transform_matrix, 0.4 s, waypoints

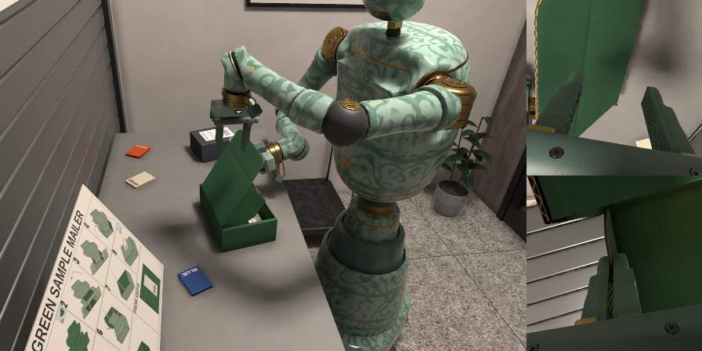R 486 -98 124, 98 -2 -20, 3 100 3, 2. L 530 36 271, 7 -1 -100, 100 -2 7, 55. Base. Camera 826 941 790, -33 -78 -53, -93 37 5
right matrix: -0.201 0.026 0.979 0.486 0.033 0.999 -0.020 -0.098 -0.979 0.028 -0.202 0.124; gripper: 0.002
left matrix: 0.018 0.997 0.073 0.530 1.000 -0.018 -0.009 0.036 -0.008 0.073 -0.997 0.271; gripper: 0.055
base: 0.000 0.000 0.000

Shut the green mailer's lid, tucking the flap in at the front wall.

right matrix: -0.211 0.026 0.977 0.486 0.042 0.999 -0.018 -0.099 -0.976 0.038 -0.212 0.123; gripper: 0.000
left matrix: -0.018 0.996 0.090 0.510 1.000 0.020 -0.015 -0.013 -0.016 0.089 -0.996 0.259
